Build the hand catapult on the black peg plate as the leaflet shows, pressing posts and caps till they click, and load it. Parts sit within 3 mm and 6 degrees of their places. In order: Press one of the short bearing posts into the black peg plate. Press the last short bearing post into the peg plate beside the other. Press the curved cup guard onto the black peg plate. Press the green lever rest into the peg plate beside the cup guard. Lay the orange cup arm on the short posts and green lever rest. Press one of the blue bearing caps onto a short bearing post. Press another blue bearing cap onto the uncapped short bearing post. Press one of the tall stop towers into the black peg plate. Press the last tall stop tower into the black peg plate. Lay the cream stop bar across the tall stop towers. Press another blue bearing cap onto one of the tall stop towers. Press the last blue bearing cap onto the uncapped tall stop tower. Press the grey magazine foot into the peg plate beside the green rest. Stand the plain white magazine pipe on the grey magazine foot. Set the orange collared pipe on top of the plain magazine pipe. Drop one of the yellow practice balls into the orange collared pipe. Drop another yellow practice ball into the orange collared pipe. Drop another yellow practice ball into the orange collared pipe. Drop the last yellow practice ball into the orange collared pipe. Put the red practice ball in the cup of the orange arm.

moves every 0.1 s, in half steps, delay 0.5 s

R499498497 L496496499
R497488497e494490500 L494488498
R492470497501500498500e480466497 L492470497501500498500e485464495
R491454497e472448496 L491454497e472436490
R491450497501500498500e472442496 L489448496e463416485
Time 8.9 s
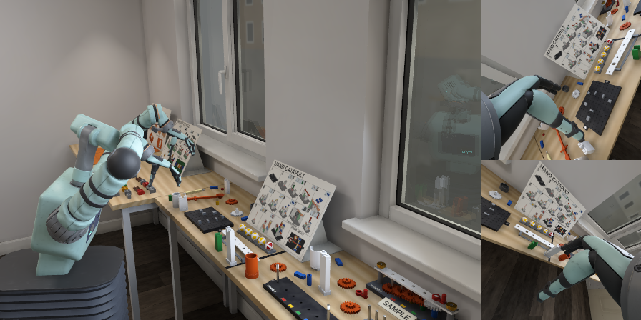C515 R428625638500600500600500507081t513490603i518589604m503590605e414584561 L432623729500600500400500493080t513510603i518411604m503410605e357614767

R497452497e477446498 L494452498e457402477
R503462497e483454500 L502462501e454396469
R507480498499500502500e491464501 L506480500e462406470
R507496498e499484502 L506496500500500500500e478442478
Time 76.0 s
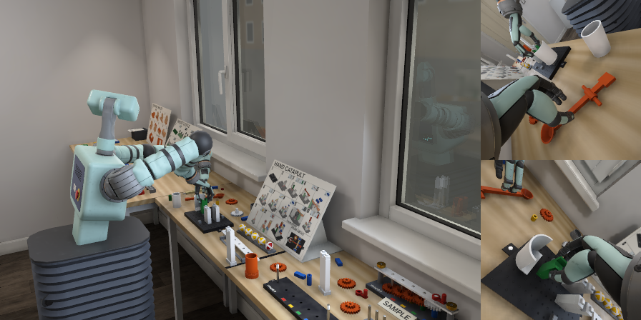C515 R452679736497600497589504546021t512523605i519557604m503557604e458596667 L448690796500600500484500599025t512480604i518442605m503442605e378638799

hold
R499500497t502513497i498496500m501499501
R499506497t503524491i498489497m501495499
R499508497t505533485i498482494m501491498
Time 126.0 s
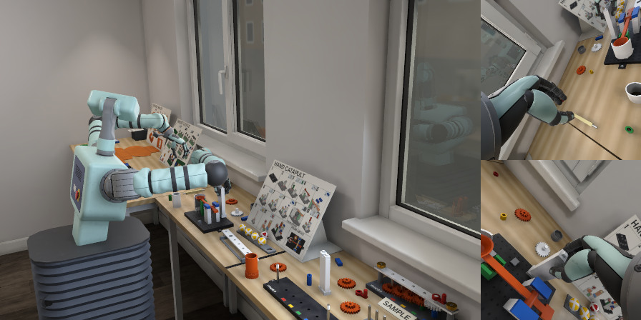C515 R472667725494600501585504552011t514529604i519554604m504553602e472617639 L419646805500600500400500505024t513479605i518442605m504442605e323601802

hold
hold
R499500497t500509497i499496499m500501502
R499506497t501520492i499488497m500498501
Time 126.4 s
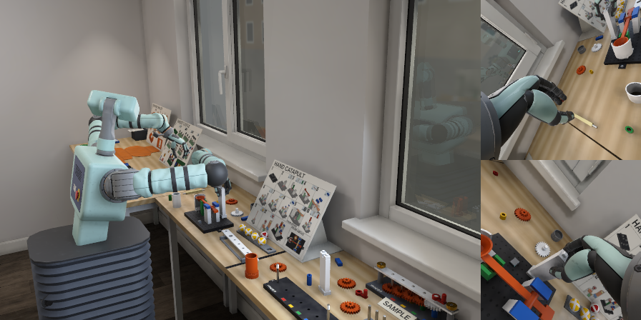C515 R472668725494600501585504552011t514529604i519554604m504553602e472618639 L419646805500600500400500505024t513479605i518442605m504442605e323601802

R499508497t503529485i498482493m500494498
R499510497t503528486m500492497
R499514496i499481492m500490496
R499518496m500491497
R501518496
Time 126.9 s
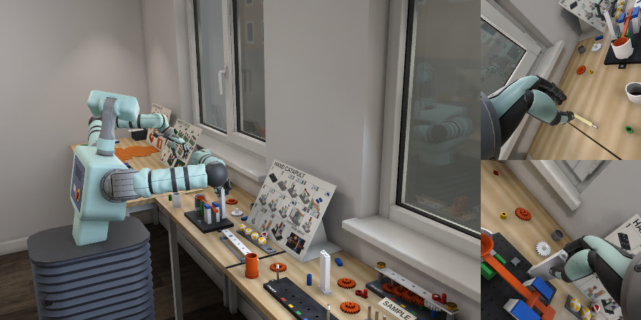C515 R472669725494600501585504552012t514530604i518554605m504554603e472618639 L419646805500600500400500505024t513479605i518442605m504442605e323601802

R501514496m500493498
R501504496
R501496496
R501496496
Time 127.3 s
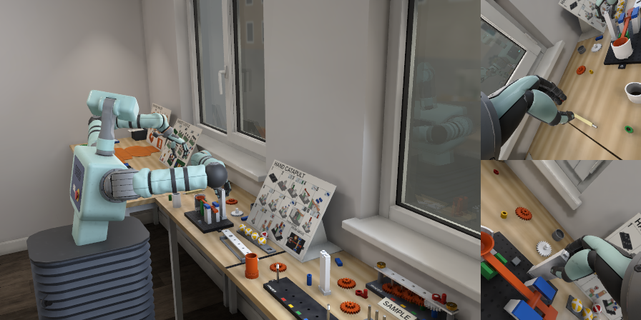C515 R472670725495600502585503552010t513531603i517554605m504554603e472619639 L419646805500600500400500505024t513479605i518442605m504442605e323601802

hold
hold
hold
R499496497t502522490i499486495m500494498
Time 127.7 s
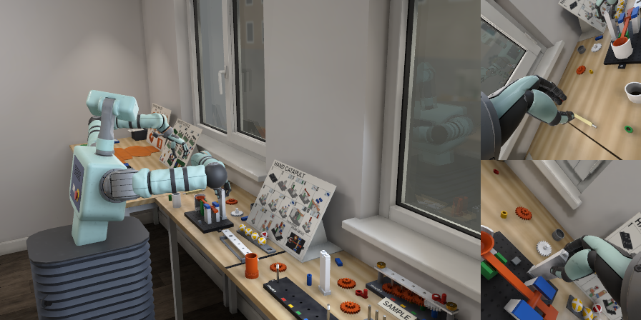C515 R472670725495600502585504552010t514531604i518553604m503554604e472619639 L419646805500600500400500505024t513479605i518442605m504442605e323601802

Rt501508498i499495499m500498500
Rt500499500i500501500m500501500
Rt500499500i500501500m500501500
Rt500499500i500502500m500502500
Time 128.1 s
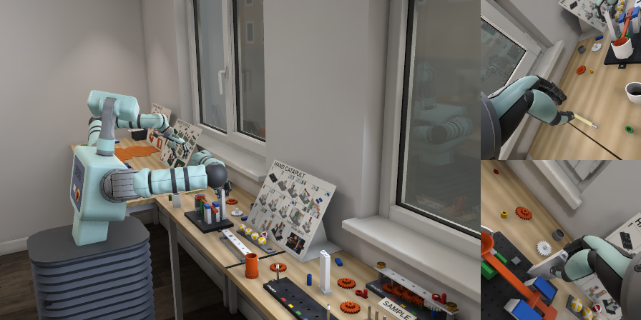C515 R472670725494600501585504552010t514531604i518554605m503554604e472619639 L419646805500600500400500505024t513479605i518442605m504442605e323601802

R501496496t500498500i500502500m500502500
R501492498t500493500i500506500m500506500
R503482499t499488499i500507500m500507500
R503456499t499489500i500505500m500505501
R501430496t499494500i499501500m500502501
R503428486
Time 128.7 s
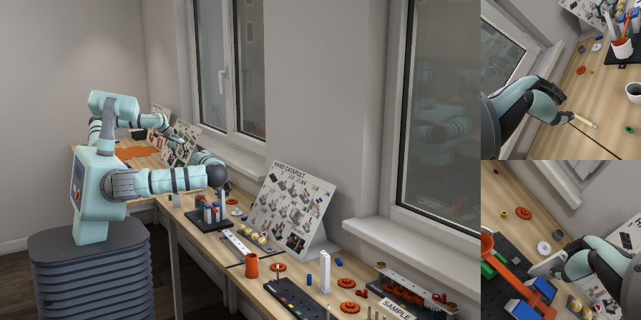C515 R472670725494600501585504552016t514528604i518556605m503556604e472619639 L419646805500600500400500505024t513479605i518442605m504442605e323601802

R510440470500502500500
R526458443500504500500
R538474420500506500500
R542482409500506500500
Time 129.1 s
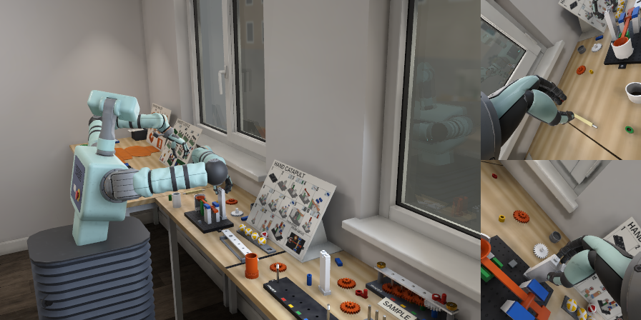C515 R473661725494600501585504552032t513517604i518562605m503562605e472613638 L419646805500600500400500505024t513479605i518442605m504442605e323601802

R545486406498506499500
R545488406497506501500
R544492405499506502500
R544492405500506500500
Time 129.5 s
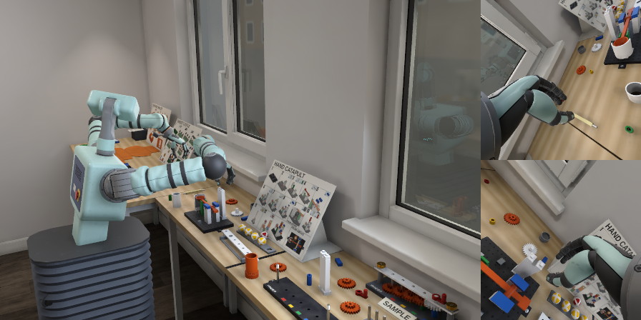C515 R478651714495600502587504550032t513517604i517561605m503562605e472608626 L419646805500600500400500505024t513479605i518442605m504442605e323601802

R546492404498506499500
R545494406498506499500
R545494406500506500500
R545494406500506500500
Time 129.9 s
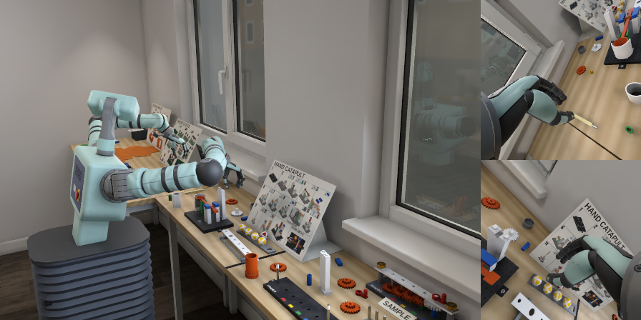C515 R489649693494600502589504546032t513517604i517561605m503562605e468608606 L419646805500600500400500505024t513479605i518442605m504442605e323601802

R545496406500506500500
R545496408500506500500
R543496407498506499500
R544496405498506499500
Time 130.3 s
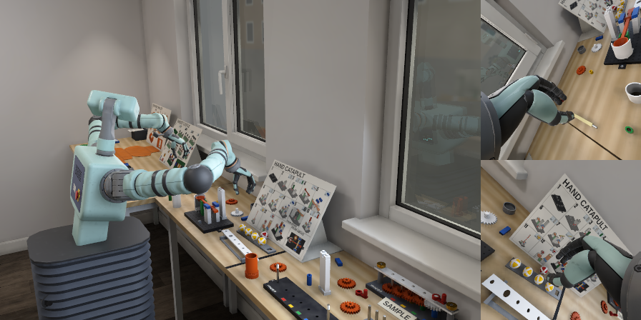C515 R499648672495600502591504542032t513517604i517561605m503562605e460607589 L419646805500600500400500505024t513479605i518442605m504442605e323601802

R545498408500506500500
R545498408500506500500
R543498407498506499500
R543500407498506499500
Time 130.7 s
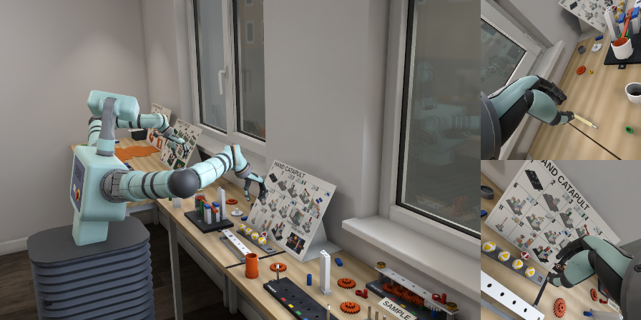C515 R510648651495600502592504538032t513517604i517561605m503562605e451605578 L419646805500600500400500505024t513479605i518442605m504442605e323601802

R545500408500506500500
R545502408500506500500
R542504411499506497500
R536504421499506497500
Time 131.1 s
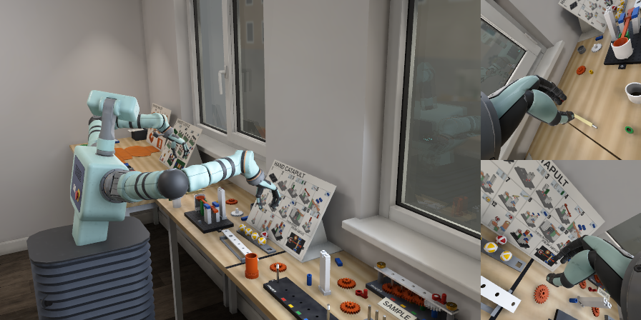C515 R520648631494600502594504534032t513517604i517561605m503562605e444604573 L419646805500600500400500505024t513479605i518442605m504442605e323601802

R529506434498506499500
R521510450
R514510465
R507504481
